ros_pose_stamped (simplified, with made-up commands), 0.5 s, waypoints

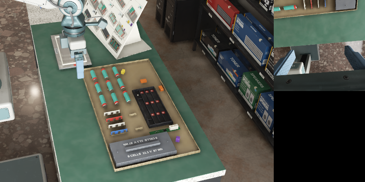R 401 -269 325, 0 0 -100, -1 -100 0, 104. Base. Camera 243 -1300 1105, 25 71 -65, 95 -30 4
pose: {position: {x: 0.4015, y: -0.2693, z: 0.3245}, orientation: {x: 1.000, y: -0.006, z: 0.001, w: 0.002}}
gripper: {position: 0.1040}
base: {forward: 0.0000, left: 0.0000, turn_left: 0.000}

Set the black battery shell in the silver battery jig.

pose: {position: {x: 0.4891, y: -0.2412, z: 0.3298}, orientation: {x: 1.000, y: 0.000, z: 0.005, w: 0.002}}
base: {forward: 0.0001, left: 0.0000, turn_left: 0.000}
